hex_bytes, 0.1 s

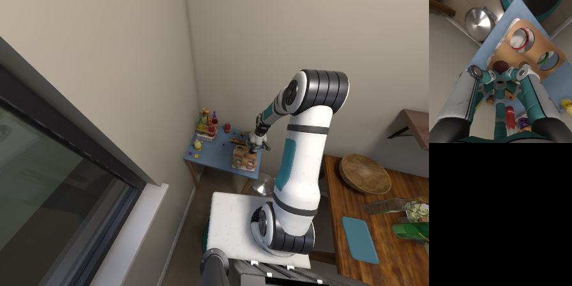R 262 803 502, 1 100 -1, -87 2 50, 19, tips 0 -18 144, 17 -6 145, 10 13 144, -10 14 144, -17 -6 144. Base. Camera 945, 0 83 55, 100 0 0

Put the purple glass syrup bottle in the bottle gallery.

800803814800800800F91800800800800800800800800800800800800800800800800800800
